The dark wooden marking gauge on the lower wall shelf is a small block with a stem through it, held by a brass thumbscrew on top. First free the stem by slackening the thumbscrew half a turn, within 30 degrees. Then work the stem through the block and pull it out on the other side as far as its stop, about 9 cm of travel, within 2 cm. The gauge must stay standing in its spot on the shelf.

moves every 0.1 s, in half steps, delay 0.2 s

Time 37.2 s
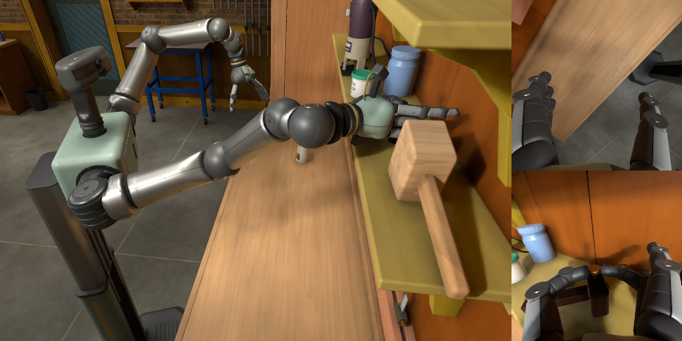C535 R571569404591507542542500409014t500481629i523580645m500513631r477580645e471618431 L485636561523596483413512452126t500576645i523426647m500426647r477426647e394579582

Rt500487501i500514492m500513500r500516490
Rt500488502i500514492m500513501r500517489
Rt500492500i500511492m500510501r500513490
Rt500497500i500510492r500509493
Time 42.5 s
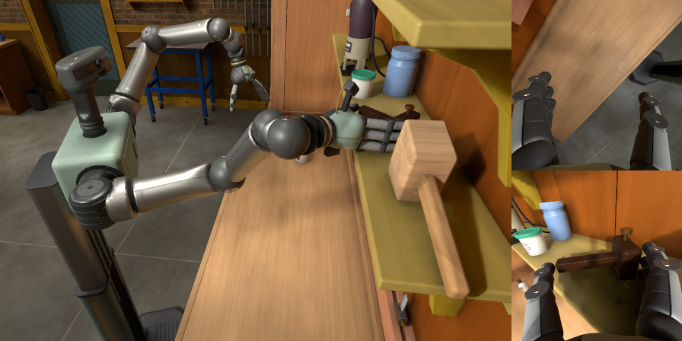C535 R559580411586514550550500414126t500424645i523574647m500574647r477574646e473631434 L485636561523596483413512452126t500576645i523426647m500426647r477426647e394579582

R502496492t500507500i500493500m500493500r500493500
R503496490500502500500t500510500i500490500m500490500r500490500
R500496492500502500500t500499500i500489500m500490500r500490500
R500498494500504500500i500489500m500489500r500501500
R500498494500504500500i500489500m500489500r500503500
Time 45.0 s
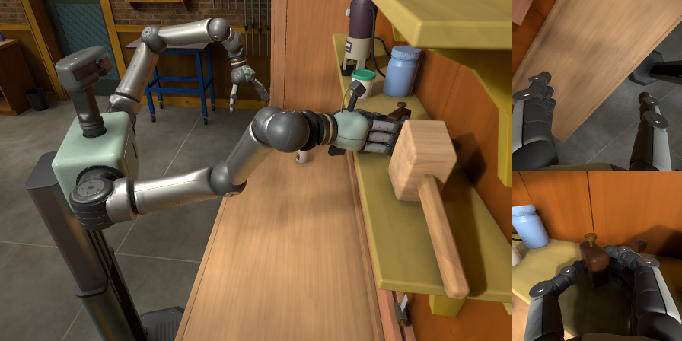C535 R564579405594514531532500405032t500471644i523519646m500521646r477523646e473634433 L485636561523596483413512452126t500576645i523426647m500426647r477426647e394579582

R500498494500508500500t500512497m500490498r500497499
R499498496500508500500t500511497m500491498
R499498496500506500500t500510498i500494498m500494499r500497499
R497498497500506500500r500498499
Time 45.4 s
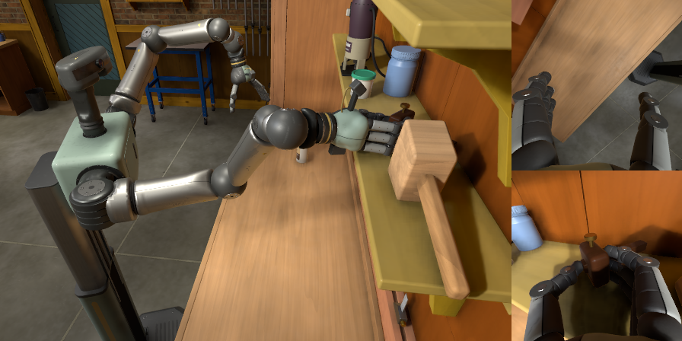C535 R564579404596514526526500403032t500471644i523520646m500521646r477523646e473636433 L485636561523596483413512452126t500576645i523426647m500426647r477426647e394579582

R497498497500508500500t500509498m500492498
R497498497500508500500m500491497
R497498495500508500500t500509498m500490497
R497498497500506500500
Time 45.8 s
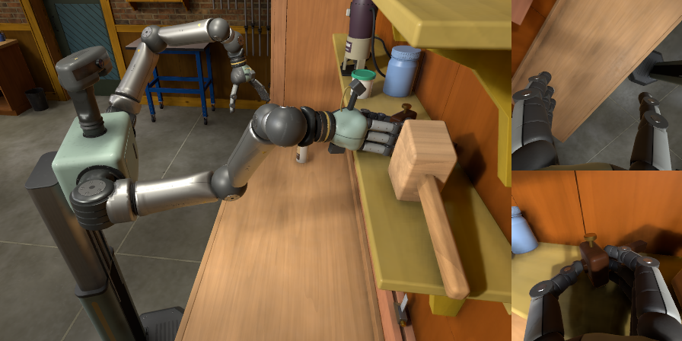C535 R565579403597514521521500402033t500470644i523520646m500521647r477524646e473637432 L485636561523596483413512452126t500576645i523426647m500426647r477426647e394579582

R497498497500504500500
hold
hold
hold
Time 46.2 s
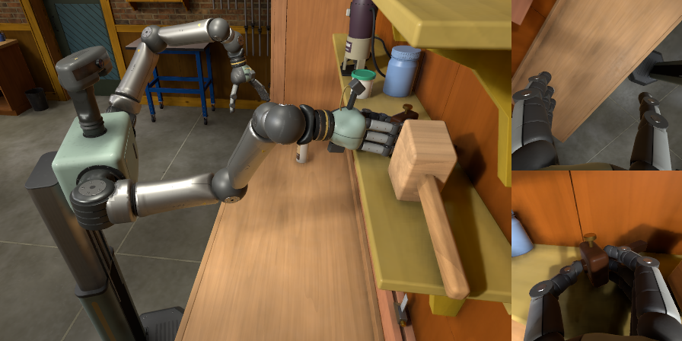C535 R565579403598514516516500401033t500470645i523519646m500521646r477523646e474639432 L485636561523596483413512452126t500576645i523426647m500426647r477426647e394579582

Rt500505499i500497499m500495499r500499500
Rt500501500i500499500m500499500r500501500
Rt500499500i500501500m500501500
Rr500501500
Rt500499500i500502500m500501500r500501500
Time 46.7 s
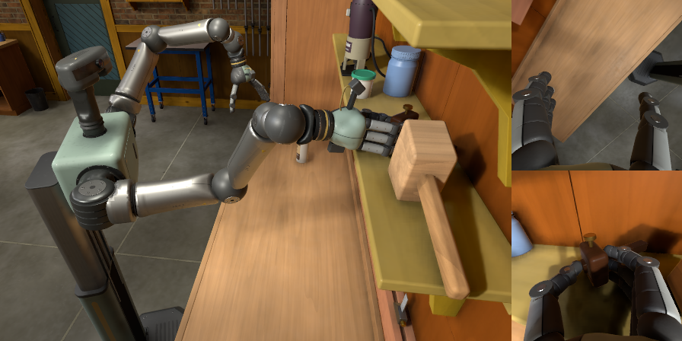C535 R565579403598514516516500401034t500469645i523520646m500521647r477524646e474639432 L485636561523596483413512452126t500576645i523426647m500426647r477426647e394579582

Rt500499500m500502500r500502500
Rt500495500i500505500m500506500r500506500
Rt500494500i500510500m500510500r500507500
Rt500495500i500511500m500509500r500506500
Rt500498500r500504500
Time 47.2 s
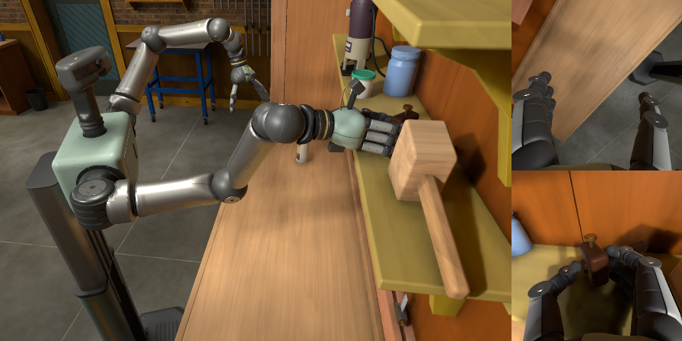C535 R565579403598514516516500401041t500466645i523523646m500525647r477527646e474639432 L485636561523596483413512452126t500576645i523426647m500426647r477426647e394579582

Rt500501500
hold
Rt500502500
R494498498
R479496486
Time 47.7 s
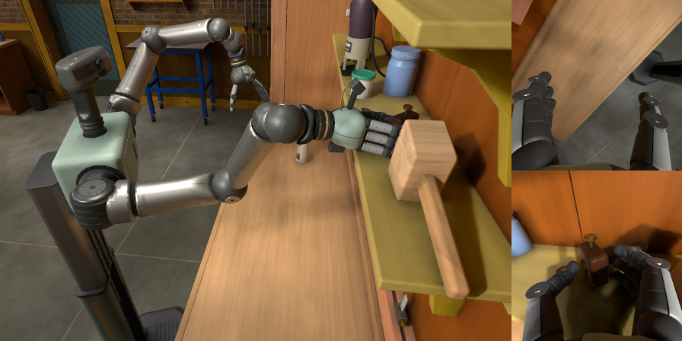C535 R565579403598514516516500401051t500463645i523533646m500532647r477532646e474639432 L485636561523596483413512452126t500576645i523426647m500426647r477426647e394579582

R451494466
R432492451
R428492446
R432490451
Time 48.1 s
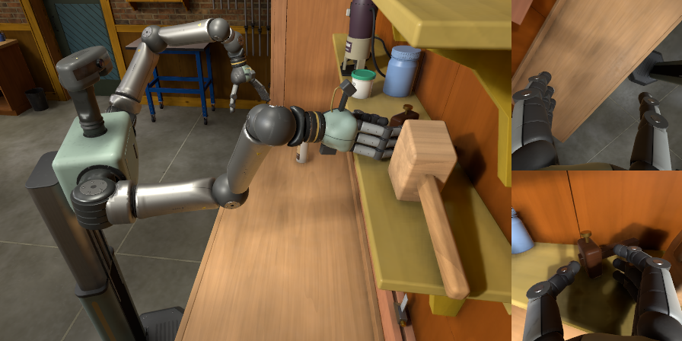C535 R560579400598514516516500401050t500465645i523533646m500533647r477532646e474641428 L485636561523596483413512452126t500576645i523426647m500426647r477426647e394579582

R442490462
R454492471
R467494483
R480496490
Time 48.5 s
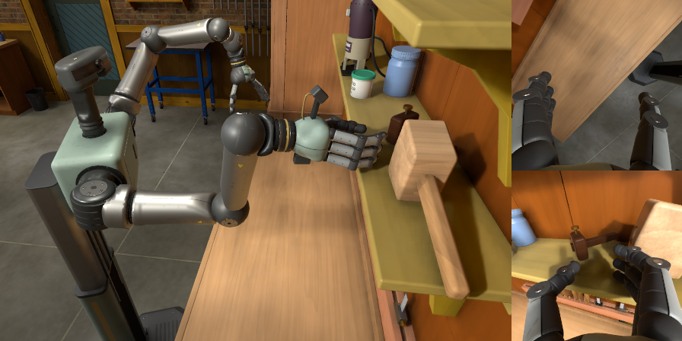C535 R546577390598514516516500401050t500465645i523533646m500533647r477532646e475644415 L484636561523596483413512452126t500576645i523426647m500426647r477426647e394579582

hold
hold
hold
hold
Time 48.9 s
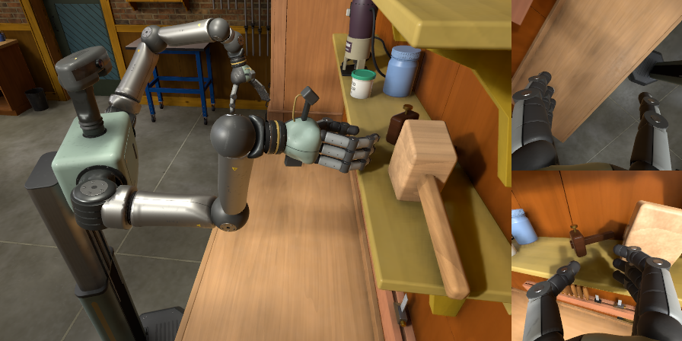C535 R542577388598514516516500401050t500465645i523533646m500533647r477532646e475645412 L485636561523596483413512452126t500576645i523426647m500426647r477426647e394579582

hold
hold
hold
hold
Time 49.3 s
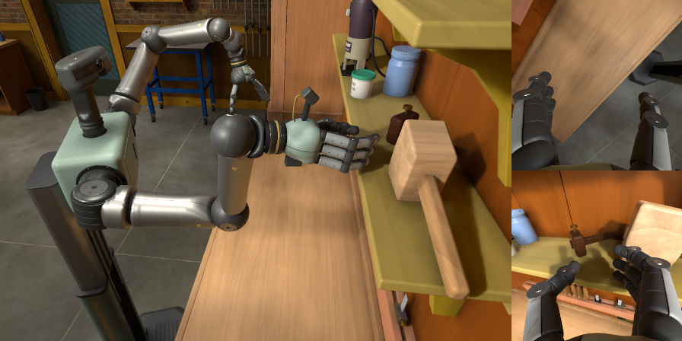C535 R542577387598514516516500401050t500465645i523533646m500533647r477532646e475645412 L485636561523596483413512452126t500576645i523426647m500426647r477426647e394579582

hold
hold
hold
hold
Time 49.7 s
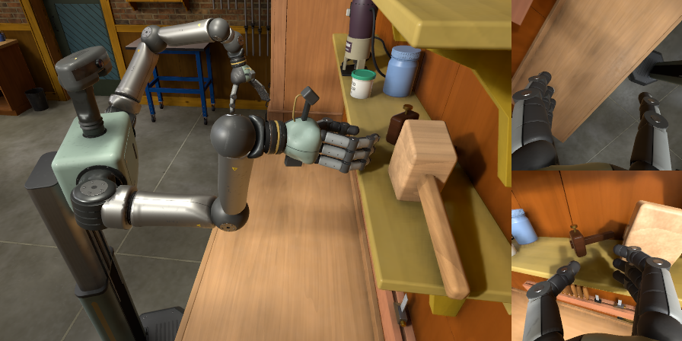C535 R542577387598514516516500401050t500465645i523533646m500533647r477532646e475645412 L485636561523596483413512452126t500576645i523426647m500426647r477426647e394579582

done
